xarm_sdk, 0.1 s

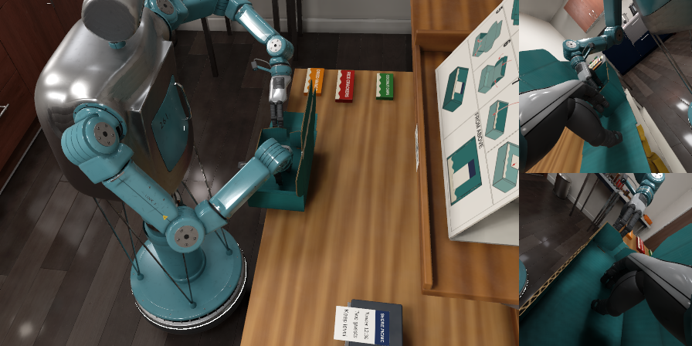R 427 -8 877, 1 0 -100, 10 99 0, 36, tips 15 22 124, 21 74 125, 4 72 125. L 387 185 901, 3 -30 -95, -13 95 -30, 54, tips 15 -12 124, 21 -81 125, 4 -81 125. Base. Camera 622 -919 1977, -18 63 -76, 98 17 -10
right.set_servo_cartesian([426.7, -8.0, 877.5, -179.9, 0.5, 174.1])
right.set_gripper_position(323)
right.move_thumb(15.0, 21.5, 124.5)
right.move_index(21.3, 73.9, 125.2)
right.move_middle(3.8, 72.1, 125.1)
left.set_servo_cartesian([387.0, 184.6, 901.4, -162.7, -0.3, -172.4])
left.set_gripper_position(475)
left.move_thumb(14.8, -12.3, 124.4)
left.move_index(21.1, -81.1, 125.0)
left.move_middle(4.1, -80.6, 124.8)
base.move(0.0, 0.0, 0.0)

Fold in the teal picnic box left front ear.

right.set_servo_cartesian([426.0, -8.1, 867.4, -180.0, 0.2, 174.2])
right.set_gripper_position(325)
right.move_thumb(15.3, 23.5, 123.5)
right.move_index(21.4, 77.2, 126.4)
right.move_middle(3.8, 72.2, 125.2)
left.set_servo_cartesian([398.7, 151.1, 898.6, -158.8, 0.1, -178.1])
left.set_gripper_position(478)
left.move_thumb(15.4, -11.6, 123.7)
left.move_middle(3.7, -81.9, 124.8)
base.move(0.2, 0.0, 0.0)
